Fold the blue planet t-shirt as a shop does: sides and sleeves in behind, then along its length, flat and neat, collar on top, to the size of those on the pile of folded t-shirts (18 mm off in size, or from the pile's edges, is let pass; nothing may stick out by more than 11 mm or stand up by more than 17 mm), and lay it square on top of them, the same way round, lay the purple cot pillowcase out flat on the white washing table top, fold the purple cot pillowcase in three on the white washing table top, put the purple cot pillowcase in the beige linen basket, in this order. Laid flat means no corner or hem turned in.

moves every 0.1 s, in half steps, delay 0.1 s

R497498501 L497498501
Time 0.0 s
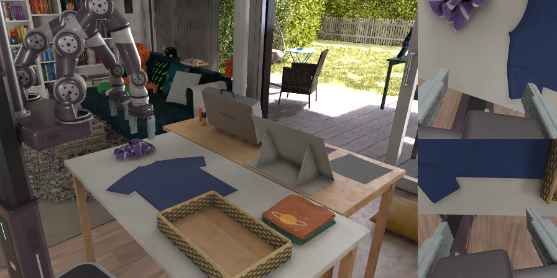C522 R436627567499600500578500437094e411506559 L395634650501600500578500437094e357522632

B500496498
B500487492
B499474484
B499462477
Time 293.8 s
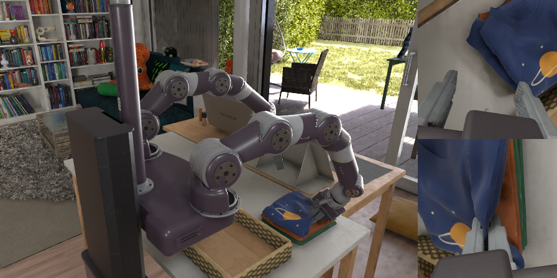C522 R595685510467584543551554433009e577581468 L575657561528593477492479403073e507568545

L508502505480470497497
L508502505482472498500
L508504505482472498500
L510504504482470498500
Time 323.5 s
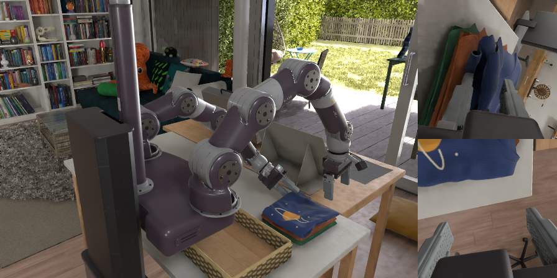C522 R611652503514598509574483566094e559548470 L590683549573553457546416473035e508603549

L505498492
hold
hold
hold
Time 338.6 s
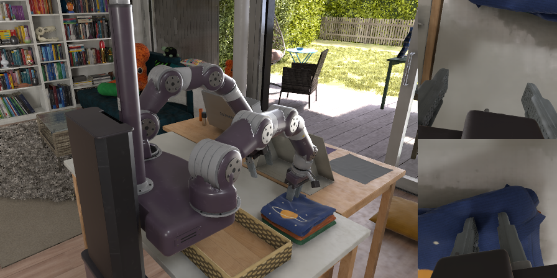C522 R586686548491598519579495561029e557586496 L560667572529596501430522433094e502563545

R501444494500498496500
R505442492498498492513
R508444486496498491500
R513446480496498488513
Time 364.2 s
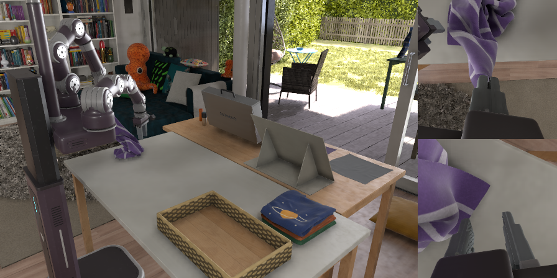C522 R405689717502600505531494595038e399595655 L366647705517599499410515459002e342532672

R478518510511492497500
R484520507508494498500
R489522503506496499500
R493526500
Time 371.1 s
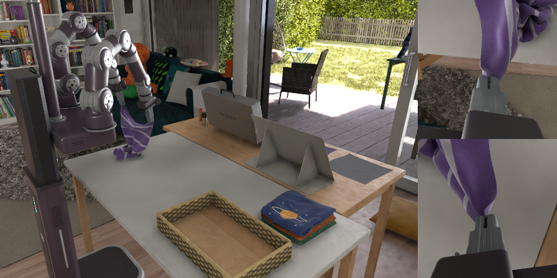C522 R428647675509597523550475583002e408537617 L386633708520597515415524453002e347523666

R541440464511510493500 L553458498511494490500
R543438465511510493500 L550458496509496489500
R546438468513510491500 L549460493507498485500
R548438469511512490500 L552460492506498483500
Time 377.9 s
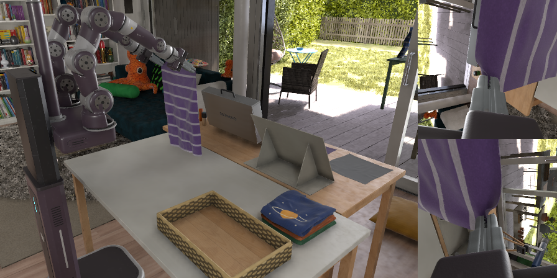C522 R484579653563557553540418542002e399518582 L441579707572558538454581464002e344517656

R498470499e502470501 L497470501e500470500
R497458498e502456501 L498456499e502454501
R497452498e500452500 L498452499e502450501
R499452497e502454501 L498452499e500452500
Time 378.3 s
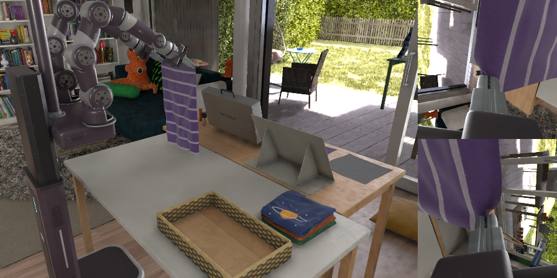C522 R484573653563557553539418542002e399512582 L441573707572558538454581464002e344511656

R499462497e502462501 L497464501e500462500
R498478499e502478501 L497478501e500478500
hold
hold
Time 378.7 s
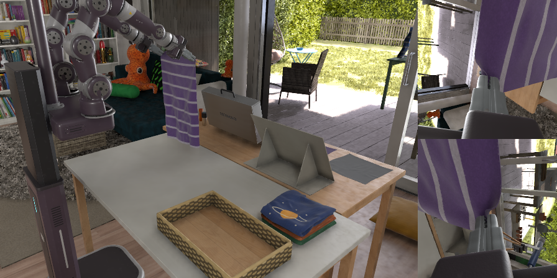C522 R484566653563557553540418542002e400504582 L441566707572558538454581464002e345503656

hold
L498496499
hold
hold
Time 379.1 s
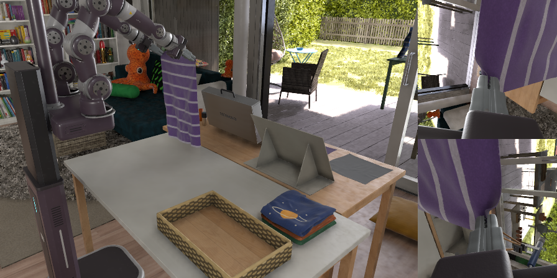C522 R484566653563557553540418542002e400504582 L441566707572558538454581464002e345503656

hold
R500498500 L499498502 B499500500
R502498504 L500498504 B498499500
R504496505 L501498506 B496499500
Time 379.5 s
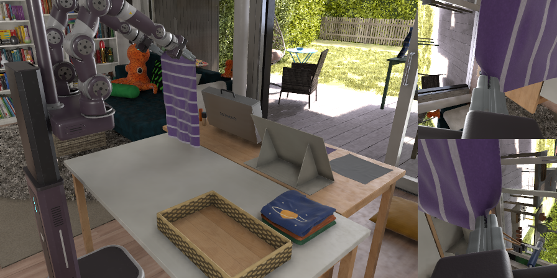C522 R484566654563557553540418542002e400504582 L441566707572558538454581464002e345503656

R504496505 L503498507 B495499500
R503498507 L505496508503500499500 B494499500
R506498509 L507496511 B493498500
R509498513 L508498514 B491498500
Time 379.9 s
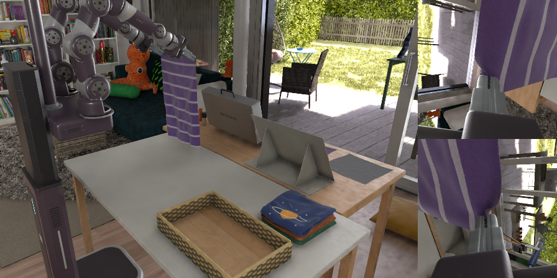C522 R484566654563557553540418542002e400504582 L441565707572557539454581464002e345503655

R510498514 L509498515 B490498500
R510498514 L509498515 B490498500
R511496516 L510498518 B489498500
R514496518 L512498519 B488497500
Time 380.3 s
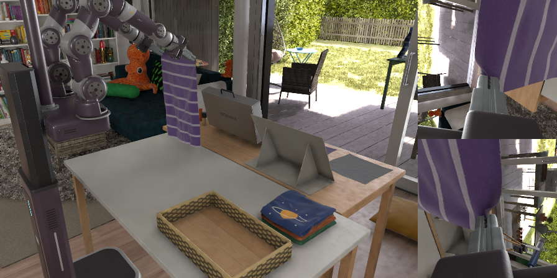C522 R484566654562557553540418542002e400505581 L441566707572557539454582465002e345504654

R514498518 L513498520 B487497500
R517498518 L516498520 B486497500
R516496520 L515498521 B486497500
R517496522 L514498523 B485497500
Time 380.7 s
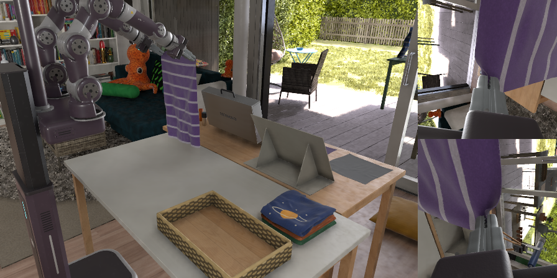C522 R485566654563558553540418542002e400507581 L442566708572558539454581465002e345507652

R518498523 L517496525 B485497500
R518496523 L518498523 B484496500
R518496523 L518498523 B484496500
R519498522 L518496523 B484496500
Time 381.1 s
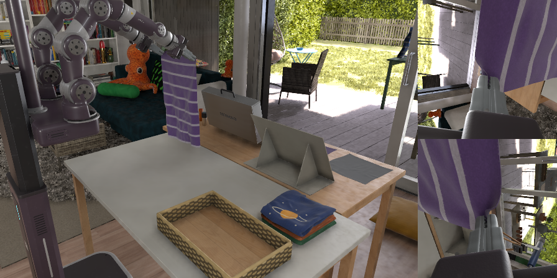C522 R485566654563557553540418542002e400509580 L441566708572558539454581464002e345510650

R519498522 L517496525 B484496500
R518498523 L517498525 B484497500
R518496523 L518496523 B484497500
R517496525 L517496525 B484496500
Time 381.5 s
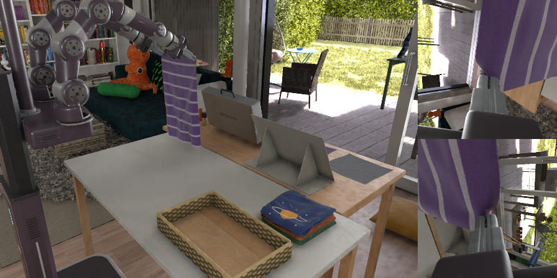C522 R485566654563558553540418542002e400511579 L442566708572558539454581465002e345512649

R518496523 L516498524 B484496500
R519496522 L518498521 B485497500
R518498521 L518498521 B485497500
R515498521 L517498522 B486497500
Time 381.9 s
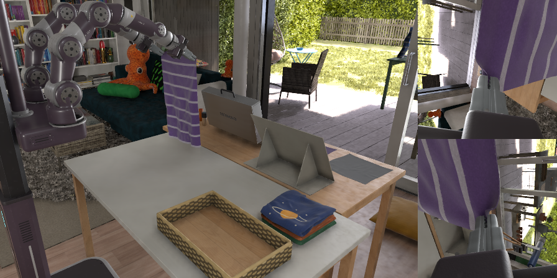C522 R485566654563557553540418542002e400514578 L442565708572557539454581465002e345515647

R513498520 L513498520 B487497500
R514498518 L513496520 B487497500
R514496516 L513498517 B488497500
R512496515 L512498515 B489498500
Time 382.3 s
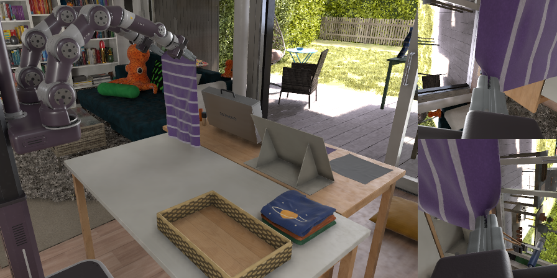C522 R485566654563558553540418542002e400517577 L442566708572558539454581465002e345518646

R510498514 L510498514 B490498500
R509498513 L508498514 B491498500
R510496511 L507498511 B492498500
R508498510 L506496509 B493498500
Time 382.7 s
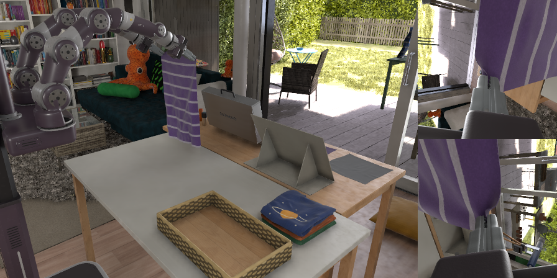C522 R485565654563557553540418542002e400519576 L442566708572557539454582465002e345520645

R506498506 L505496508 B494499500
R502498504 L504498505 B495499500
R501496503 L502500504 B496499500
R502498501
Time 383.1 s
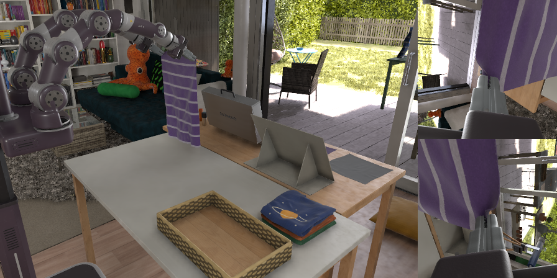C522 R485566654563557553540418542002e399521575 L441566708572557539454581465002e345522644

hold
L500498500
R498498499
R497496498
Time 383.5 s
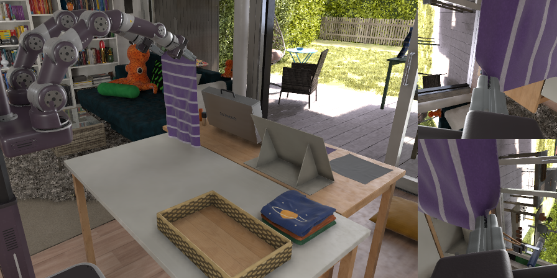C522 R485566654563557553540418542002e400521575 L442566708572557539454582465002e345522644

L495496497
hold
hold
hold
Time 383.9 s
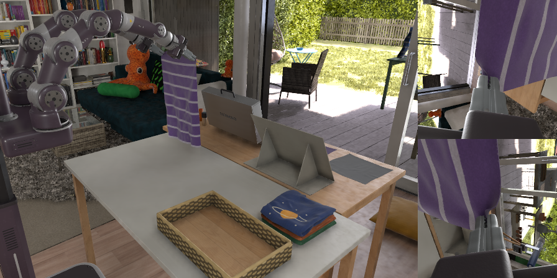C522 R485565654563557553539418542002e399521575 L441565708572557539454582465002e345522644

hold
hold
hold
hold
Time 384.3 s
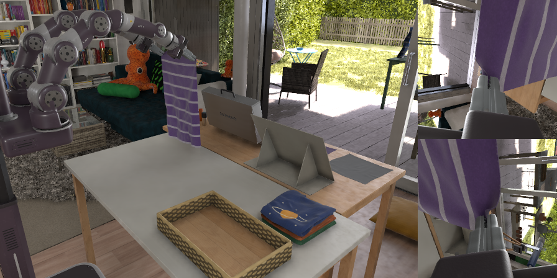C522 R485566654563557553540418542002e399521575 L442566708572557539454582465002e345522644

hold
hold
hold
hold
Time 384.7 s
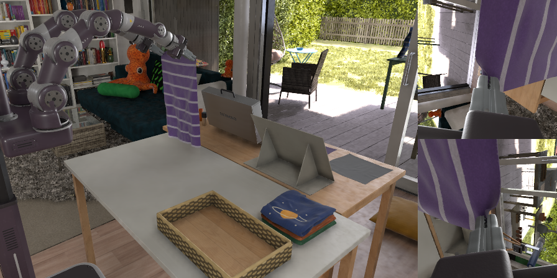C522 R485566654563557553540418542002e399521575 L442566708572557539454582465002e345522644

R507498507503500499500 L508498505503498499500
R520498517504500498500 L521498515506498499500
R533500526506498494500 L533502526509498496500
R542504531509498494500 L542504531512496496500
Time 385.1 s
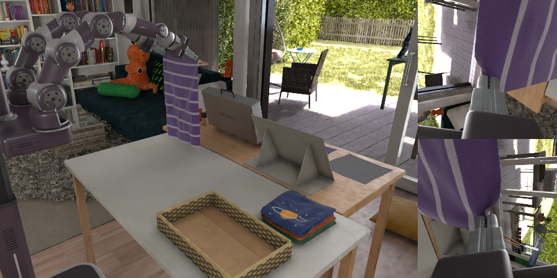C522 R488565657563556554539417540002e401523577 L445565710572556541455583466002e347524645

R544508535511498493500 L544508535513494494500
R543510534511498493500 L543512534514494492500
R537516531511498493500 L539518529513496494500
R533526526509500494500 L533526526510498495500
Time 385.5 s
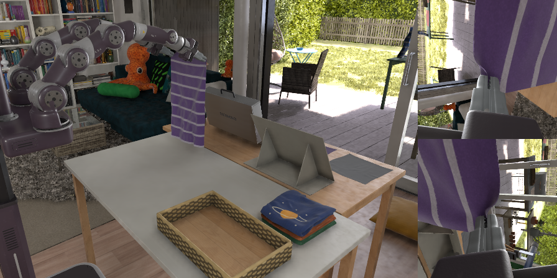C522 R498568665564550559535413535002e409533583 L455568718572550548459587472002e356534650

R525540520506500494500 L525540520508498495500
R516552512 L515552514
R496556495500500500500 L495556497500500500500
R475552480497500505500 L474554481495500504500
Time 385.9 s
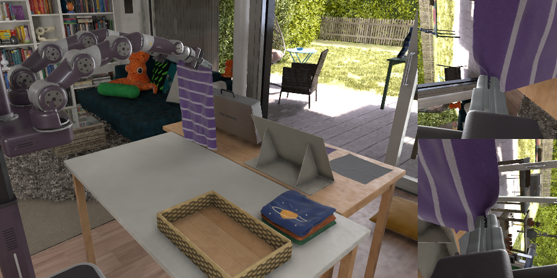C522 R503579669565546560533411533002e414544587 L461579723572547551460588475002e361545653

R461546471496500507500 L460546470496500507500
R459546467494500506500 L457546466496500507500
R463548469494500506500 L461548468494500506500
R466548472496500507500 L464548470496500507500
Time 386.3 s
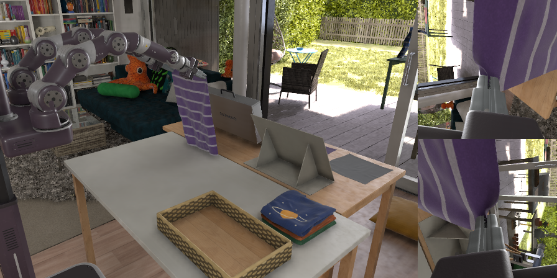C522 R496590663563551559536414535002e411539584 L453590717571551549457586472002e358540651

R466548472494500506500 L466548472496500507500
R463546469494500506500 L463546469496500507500
R458544469496500507500e493484496 L459544467496500507500e493500496
R458542469496500507500e495484497 L459542467496500507500
